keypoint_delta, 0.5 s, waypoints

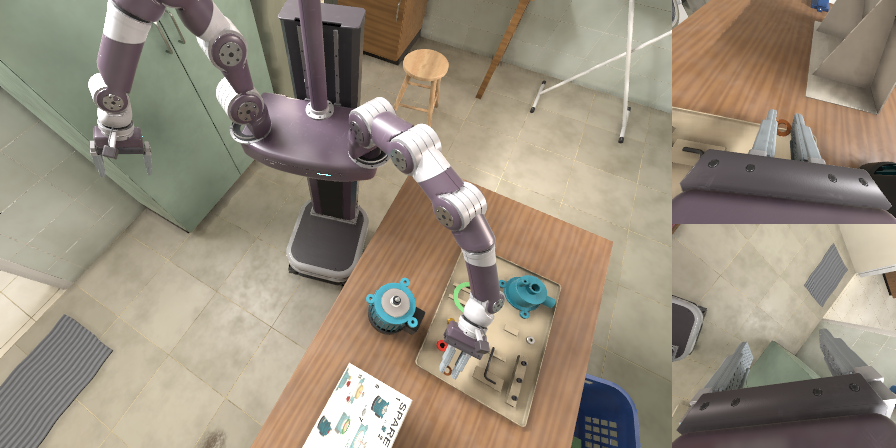R -587 650 498, -36 90 -23, -84 -42 -34, 94. L 278 915 14, -37 58 -73, -89 0 46, 23. Base. Camera 1004, -3 89 45, 100 3 0

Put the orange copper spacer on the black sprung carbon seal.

R499500500501500500501500500 L470352547515500492475501512 B500500500
